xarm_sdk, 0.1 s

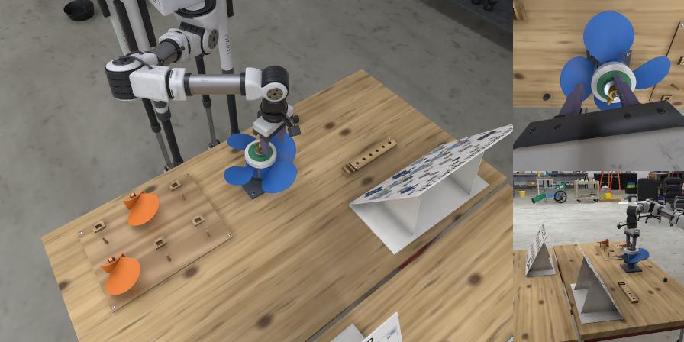R 670 -16 168, 0 1 -100, 24 -97 -1, 55. Base. Camera 1177 -411 952, -48 32 -82, 57 82 -1
arm.set_servo_cartesian([670.2, -15.9, 168.0, -179.4, -0.3, 13.6])
arm.set_gripper_position(428)
base.move(0.0, 0.0, 0.0)

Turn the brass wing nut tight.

arm.set_servo_cartesian([658.5, -31.8, 167.9, -179.4, -0.3, 16.1])
arm.set_gripper_position(433)
base.move(-0.1, 0.0, 0.0)
